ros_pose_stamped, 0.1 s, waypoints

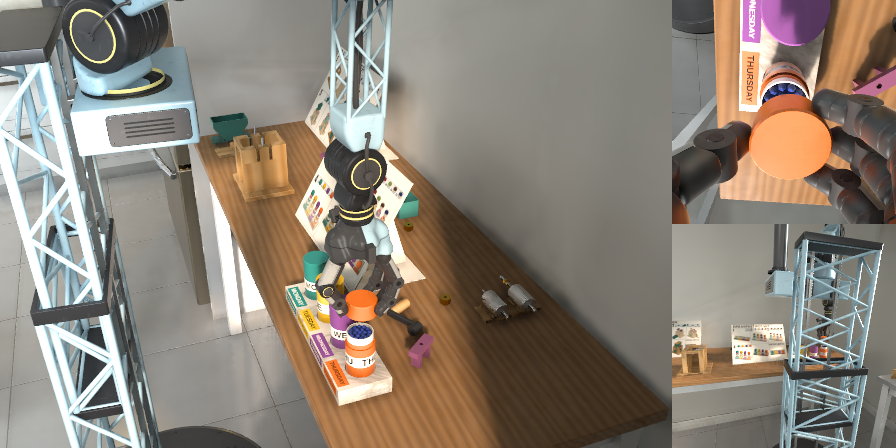R 419 -268 198, 1 0 -100, 99 15 1, 53, tips 0 -34 175, 30 28 177, 0 42 178, -30 27 176. Base. Camera 157 -1294 969, 18 85 -50, 97 -23 -3
pose: {position: {x: 0.4193, y: -0.2683, z: 0.1976}, orientation: {x: 0.651, y: 0.759, z: 0.006, w: 0.004}}
gripper: {position: 0.0527}
thumb: {thumb_x: 0.0000, thumb_y: -0.0343, thumb_z: 0.1749}
index: {index_x: 0.0303, index_y: 0.0283, index_z: 0.1769}
middle: {middle_x: 0.0000, middle_y: 0.0417, middle_z: 0.1784}
ring: {ring_x: -0.0303, ring_y: 0.0268, ring_z: 0.1762}
base: {forward: 0.0000, left: 0.0000, turn_left: 0.000}

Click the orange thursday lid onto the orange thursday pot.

pose: {position: {x: 0.4193, y: -0.2683, z: 0.1876}, orientation: {x: 0.651, y: 0.759, z: -0.001, w: 0.000}}
gripper: {position: 0.0387}
thumb: {thumb_x: 0.0000, thumb_y: -0.0110, thumb_z: 0.1677}
index: {index_x: 0.0303, index_y: 0.0197, index_z: 0.1745}
middle: {middle_x: 0.0000, middle_y: 0.0158, middle_z: 0.1723}
ring: {ring_x: -0.0303, ring_y: 0.0208, ring_z: 0.1742}
base: {forward: 0.0009, left: 0.0000, turn_left: 0.001}
